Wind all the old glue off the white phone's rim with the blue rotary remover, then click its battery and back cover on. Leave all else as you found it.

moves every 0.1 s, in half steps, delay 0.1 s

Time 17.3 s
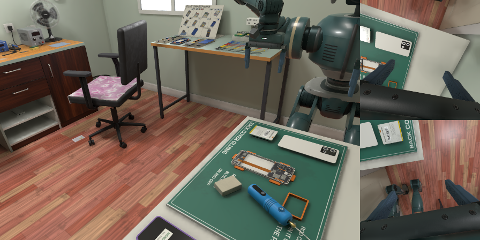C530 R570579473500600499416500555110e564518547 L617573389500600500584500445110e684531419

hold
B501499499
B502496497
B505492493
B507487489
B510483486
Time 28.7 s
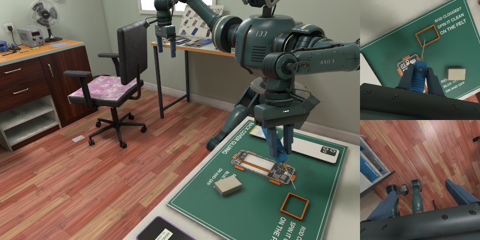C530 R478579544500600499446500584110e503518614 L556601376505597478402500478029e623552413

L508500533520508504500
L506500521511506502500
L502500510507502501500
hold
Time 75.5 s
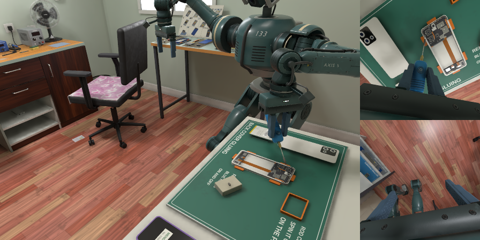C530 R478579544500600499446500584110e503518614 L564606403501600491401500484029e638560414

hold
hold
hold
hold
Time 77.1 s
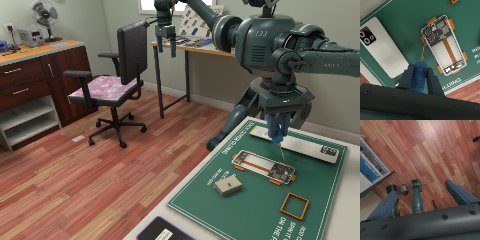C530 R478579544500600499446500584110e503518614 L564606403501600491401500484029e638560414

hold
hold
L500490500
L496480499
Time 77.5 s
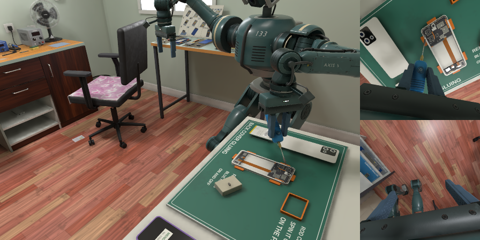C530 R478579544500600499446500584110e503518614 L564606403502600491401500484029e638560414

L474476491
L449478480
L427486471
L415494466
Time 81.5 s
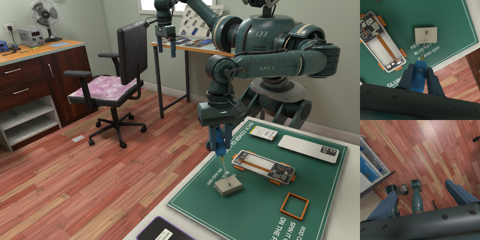C530 R478579544500600499446500584110e503518614 L520604388501600491401500484029e590555416

hold
hold
hold
hold
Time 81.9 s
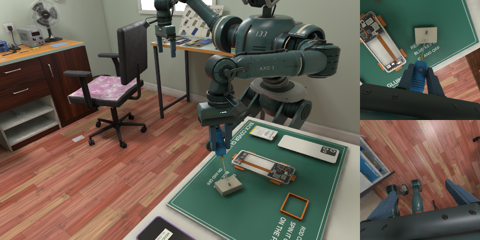C530 R478579544500600499446500584110e503518614 L520604388501600491401500484029e590555416

hold
hold
hold
hold
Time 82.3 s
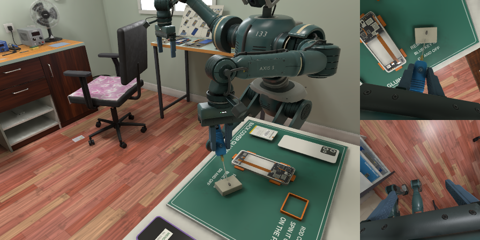C530 R478579544500600499446500584110e503518614 L520604388501600491401500484029e590555416

hold
hold
hold
hold
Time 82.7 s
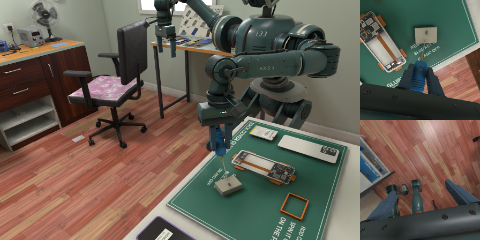C530 R478579544500600499446500584110e503518614 L520604388501600491401500484029e590555416

hold
hold
hold
hold
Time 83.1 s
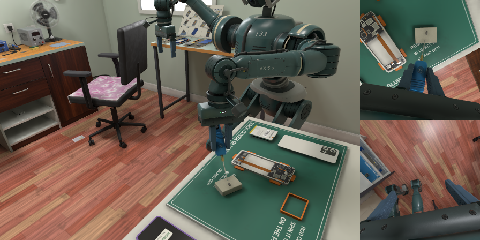C530 R478579544500600499446500584110e503518614 L520604388501600491401500484029e590555416

hold
L504490501
L512482505
L534484513
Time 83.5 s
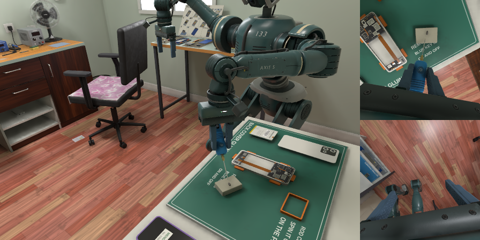C530 R478579543500600499446500584110e503518614 L520603388501600491401500484029e591555416

L557492523e565492483
L577496527e589496482
L586498532e597502486
L590500533e597508492
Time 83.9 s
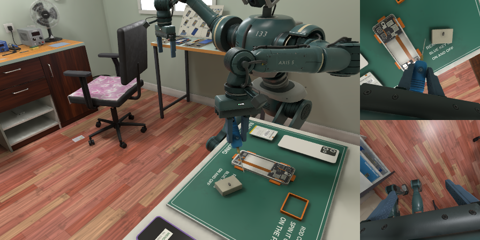C530 R478579544500600499446500584110e503518614 L534601393501600491401499484029e604554413

L592500535e595512497
L592498535e592514503
L587500531
L574510527
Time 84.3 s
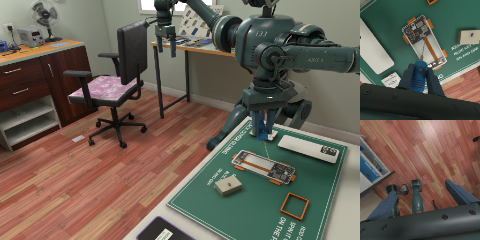C530 R478579544500600499446500584110e503518614 L553601400501600491401499484029e625556412

L554518520
L531522511
L510520504
L500512500
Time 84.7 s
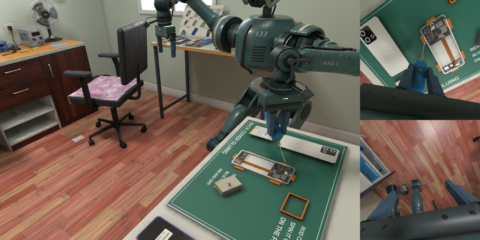C530 R478579544500600499446500584110e503518614 L563605404501600491401500484029e637560414

hold
hold
hold
hold
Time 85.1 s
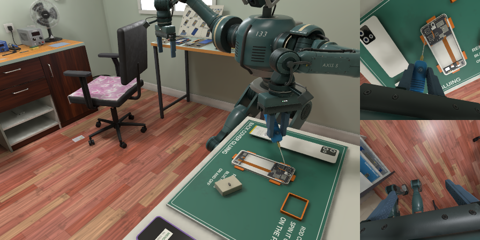C530 R478579544500600499446500584110e503518614 L563606404502600491401500484029e637560414

hold
hold
hold
hold
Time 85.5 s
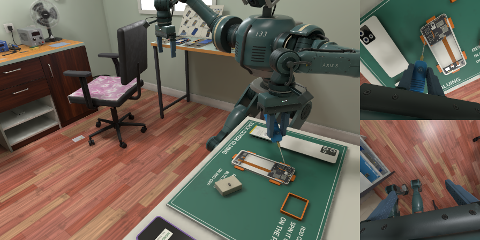C530 R478579544500600499446500584110e503518614 L563606404502600491401500484029e637560414

hold
hold
hold
hold
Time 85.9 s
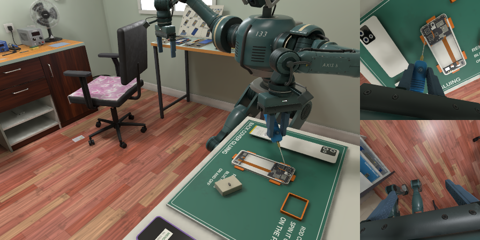C530 R478579544500600499446500584110e503518614 L563606404502600491401500484029e637560414

hold
hold
L502500501
L503502500
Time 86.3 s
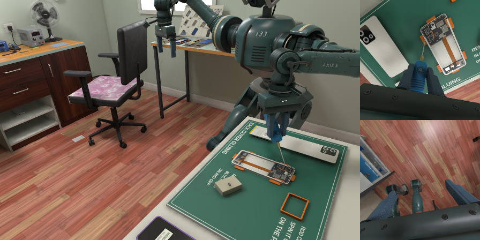C530 R478579544500600499446500584110e503518614 L563606404502600491401500484029e637560414

L505502497
L508502494
L509502492
L511502494
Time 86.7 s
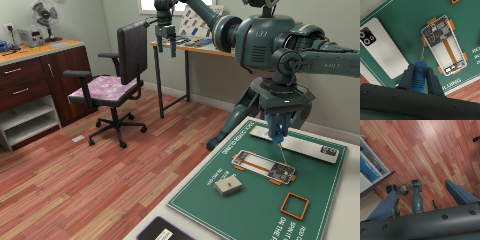C530 R478579544500600499446500584110e503518614 L564607403501600491401500484029e638561414

L510502495
L508500494
L509500492
L509502492
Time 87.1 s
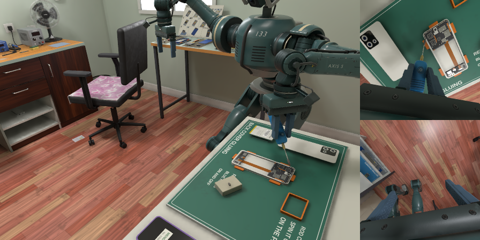C530 R478579544500600499446500584110e503518614 L566607401501600491401500484029e640561415

L509500492
L505500491
L501500490
L498502490
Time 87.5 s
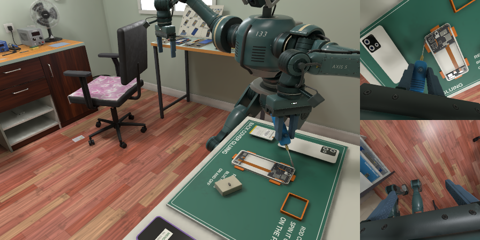C530 R478579544500600499446500584110e503518614 L568607399501600491401500484029e641562415

L495502490
L495500490
L495500490
L492502491
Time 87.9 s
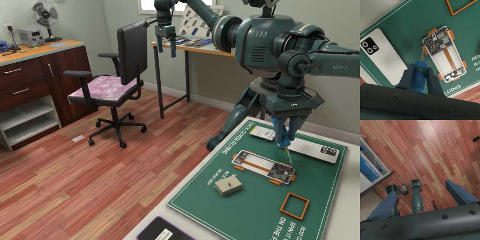C530 R478579544500600499446500584110e503518614 L567607397502600491401500484029e640562415

L492502491
L492500491
L494500492
L494502492
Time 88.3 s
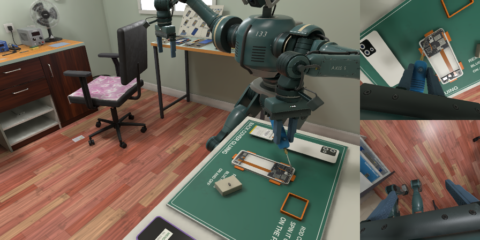C530 R478579544500600499446500584110e503518614 L565607395502600491401500484029e638561414

L495502490
L494500489
L492500491
L492502491
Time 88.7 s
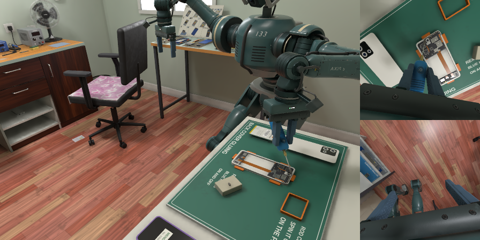C530 R478579544500600499446500584110e503518614 L564607393501600491401500484029e637561414

L494502492
L494500492
L495500490
L494500489
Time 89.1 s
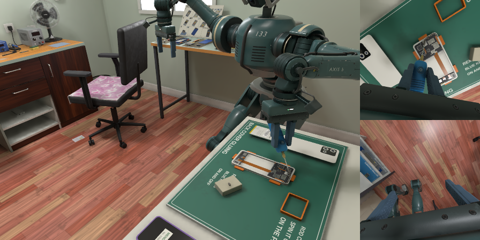C530 R478579544500600499446500584110e503518614 L562607391502600491401500484029e635560413

L492500491
L492502491
L494500492
L494500492
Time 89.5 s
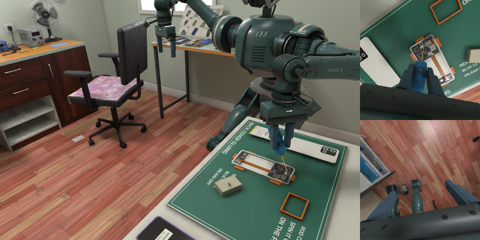C530 R478579544500600499446500584110e503518614 L561607389501600491401500484029e633560413

L492502491
L492502491
L492500491
L494500492
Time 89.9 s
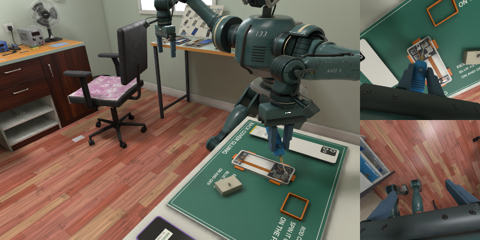C530 R478579544500600499446500584110e503518614 L559607387501600491401500484029e631560412

L492502493
L490502496
L490500502
L490500505
